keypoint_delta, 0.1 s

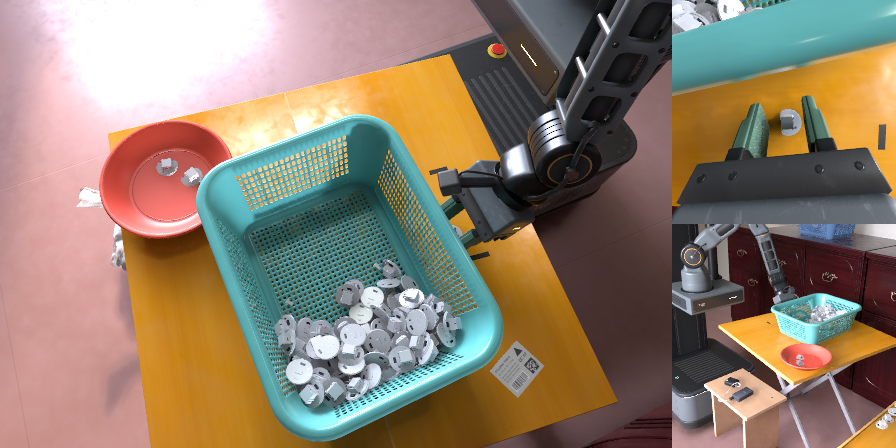R 172 652 267, -52 82 -21, -37 0 93, 39. Camera 683, 1 92 39, 100 -1 0

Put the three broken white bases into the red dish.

R500501500485500536515500464
